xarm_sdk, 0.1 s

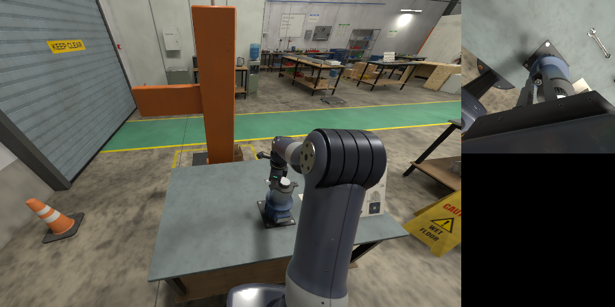R 527 -2 1019, 0 0 -100, 97 -24 0, 21. Base. Camera 28 160 1580, 79 6 -61, 8 -100 0
arm.set_servo_cartesian([527.0, -2.4, 1018.7, 179.8, 0.0, 76.0])
arm.set_gripper_position(163)
base.move(0.0, 0.0, 0.0)

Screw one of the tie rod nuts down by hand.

arm.set_servo_cartesian([526.9, -2.2, 1019.1, 179.9, 0.0, 105.0])
base.move(0.0, 0.1, 0.0)
